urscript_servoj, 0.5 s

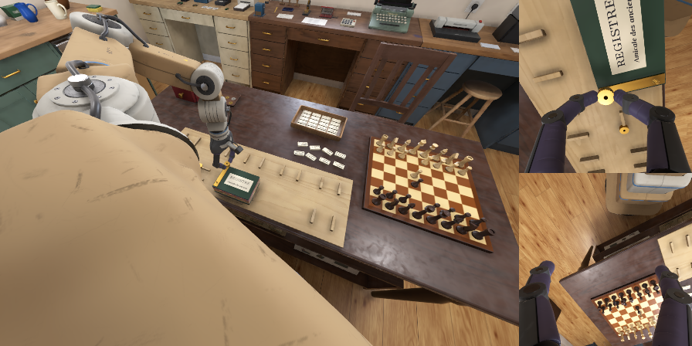R joints 132 36 -104 119 -84 34 81, 325 -247 351, 0 0 -100, 0 100 0, 126, tips 0 -74 146, 0 74 147. L joints 85 86 -110 125 -68 -14 143, 214 454 92, -1 -1 -100, -95 -30 1, 17, tips 0 18 146, 0 -16 146. Torso joints 535. Base. Head 52 56. Camera 61 58 632, 34 44 -83, 79 -62 0
servoj([2.2973, 0.6367, -1.8101, 2.0809, -1.4675, 0.5899, 1.4068]) # right
rq_move(0) # right
set_thumb([0.000, -0.074, 0.146]) # right
set_index([0.000, 0.074, 0.147]) # right
servoj([1.4893, 1.5033, -1.9262, 2.1731, -1.1929, -0.2473, 2.4998]) # left
rq_move(220) # left
set_thumb([0.000, 0.018, 0.146]) # left
set_index([0.000, -0.016, 0.146]) # left
set_torso([0.535])
set_base([0.000, 0.000, 0.0000])
set_head([0.9081, 0.9790])

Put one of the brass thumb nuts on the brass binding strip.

servoj([2.2967, 0.6358, -1.8112, 2.0794, -1.4679, 0.5888, 1.4057]) # right
servoj([1.4698, 1.5859, -1.9138, 2.1550, -1.1877, -0.2347, 2.6482]) # left
rq_move(250) # left
set_thumb([0.000, 0.010, 0.143]) # left
set_index([0.000, -0.005, 0.142]) # left
set_base([0.000, 0.000, 0.0001])
set_head([0.9064, 0.9785])
